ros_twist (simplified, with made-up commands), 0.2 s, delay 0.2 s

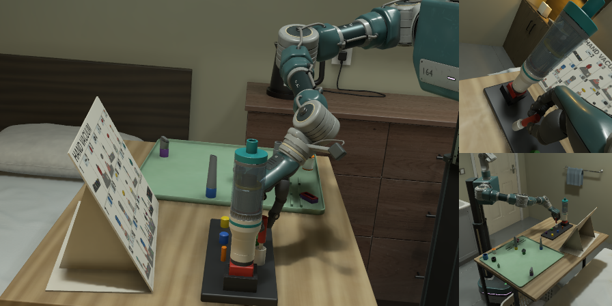R 639 129 105, 4 0 -100, 100 0 4, 7, tips 15 34 124, 24 56 125, 5 55 125, -10 43 56, -22 42 51. Base. Camera 1276 1102 615, -47 -83 -31, -88 47 7

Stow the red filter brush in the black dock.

twist: {linear: {x: -0.002, y: 0.001, z: -0.014}, angular: {x: 0.00, y: 0.00, z: 0.00}}
gripper: {position: 0.000}
thumb: {thumb_x: 0.000, thumb_y: 0.000, thumb_z: 0.000}
index: {index_x: 0.000, index_y: 0.000, index_z: 0.000}
middle: {middle_x: 0.000, middle_y: 0.000, middle_z: 0.000}
ring: {ring_x: 0.000, ring_y: 0.000, ring_z: 0.000}
little: {little_x: 0.000, little_y: 0.000, little_z: 0.000}
cmd_vel: {linear: {x: 0.000, y: 0.000}, angular: {z: 0.00}}
